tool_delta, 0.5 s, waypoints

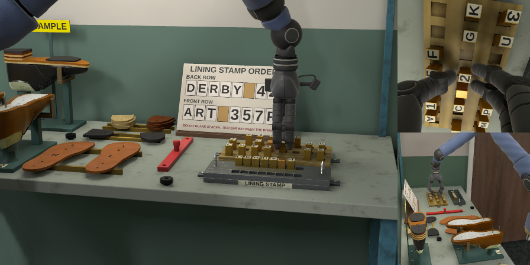R 212 442 1615, 0 100 0, -16 0 -99, 22, tips 0 -23 177, 15 22 178, -15 22 179. Base. Camera 1294, 0 25 97, 100 1 0

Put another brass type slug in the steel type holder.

R499501501500500488478t500508498i500493498m500493498 B500500500
